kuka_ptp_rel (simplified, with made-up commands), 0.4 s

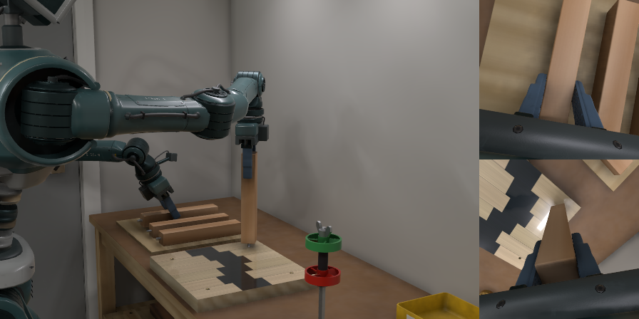R joints 84 -5 -76 48 -104 98 -91, 555 39 215, 0 -1 -100, 61 79 -1, 34. L joints 13 56 -29 109 -142 65 36, 472 342 46, 49 2 -87, 1 -100 -1, 34. Torso joints 440. Base. Camera -153 -1319 549, 44 88 -20, 89 -45 0

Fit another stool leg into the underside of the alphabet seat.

R: PTP_REL {A1 -1.70, A2 -0.04, A3 3.75, A4 0.71, A5 -3.82, A6 1.53, A7 38.82}
R: GRIP(0.0)
L: PTP_REL {A1 -0.61, A2 8.08, A3 5.28, A4 5.49, A5 13.69, A6 -5.22, A7 -8.41}
L: GRIP(0.3)
